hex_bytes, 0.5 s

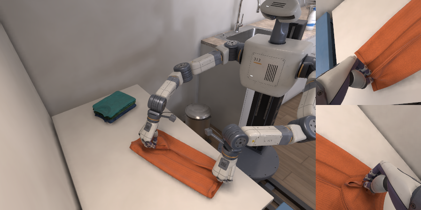R -79 742 670, 11 99 12, -66 17 -73, 0, tips 15 39 125, 22 52 126, 4 49 126, -13 47 122, -27 49 109. L 216 755 504, 28 91 31, 61 -42 67, 0, tips 15 -38 125, 22 -51 126, 4 -49 126, -13 -47 121, -28 -49 109. Base. Camera 1567, -5 59 80, 100 8 0

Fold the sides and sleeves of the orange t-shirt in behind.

7FC83D82C7D87FC801FFF8008008008008008008008008008008008008008008007F87E68178477FD7FFFFF800800800800800800800800800800800800800800800800800800
